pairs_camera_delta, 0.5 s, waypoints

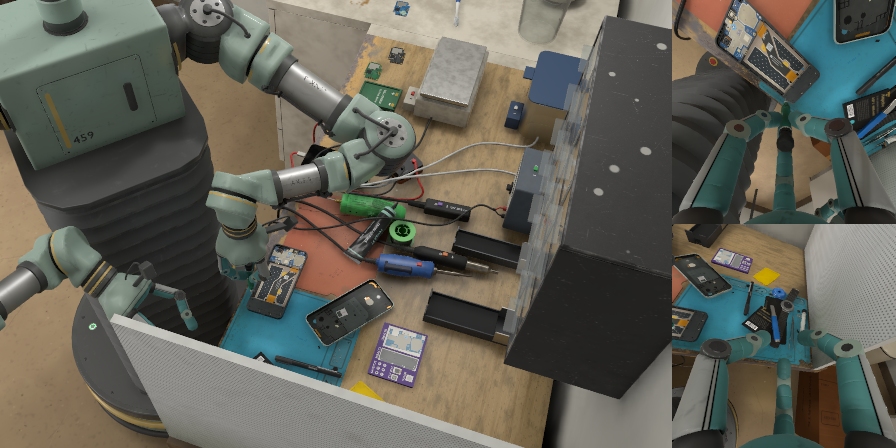R -266 192 1229, 77 61 20, -51 77 -37, 36, tips 0 -26 146, 23 13 147, -22 12 146. L -165 91 1346, -1 58 82, 78 52 -35, 6, tips 0 14 146, 10 -5 147, -8 -3 146. Base. Camera 1259, 1 -58 -82

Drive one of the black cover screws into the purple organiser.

R: position x=+0 y=+0 z=+0 grip=+1 thumb thumb_x=+0 thumb_y=+1 thumb_z=+0 index index_x=-1 index_y=+0 index_z=-1 middle middle_x=+0 middle_y=+0 middle_z=+0 | L: position x=+4 y=+1 z=-1 rotation rx=-0.9 ry=+42.1 rz=+59.9 grip=+27 thumb thumb_x=+1 thumb_y=-34 thumb_z=-24 index index_x=-31 index_y=+26 index_z=-32 middle middle_x=+26 middle_y=+20 middle_z=-24 | base forward=+0 left=+0 turn_left=+0.0
